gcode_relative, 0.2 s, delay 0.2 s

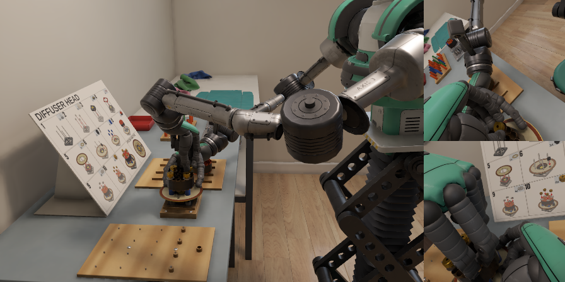R 528 96 879, 1 86 -51, 100 0 1, 46, tips 17 5 125, 15 88 126, 6 44 74, -10 40 66, -21 39 59. L 507 99 931, 0 1 -100, 26 97 1, 8, tips 14 -35 124, 23 -58 125, 6 -57 125, -9 -41 57, -21 -41 52. Base. Camera 372 929 1296, 9 -94 -34, -100 -8 -2

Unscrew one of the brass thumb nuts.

T1 G91 G1 X0.0 Y0.0 Z0.0 A0.0 B0.0 C0.0 S19.2
T1 M100 (thumb) 0.0 -2.6 0.2
T1 M100 (index) 0.0 1.8 -0.2
T1 M100 (middle) 0.0 0.1 -2.5
T1 M100 (ring) 0.0 0.0 -2.5
T1 M100 (little) 0.4 0.4 -1.0
T2 G91 G1 X-0.1 Y0.3 Z0.1 A-0.1 B0.0 C22.2 S0.0
T2 M100 (little) -0.3 -1.0 -1.1
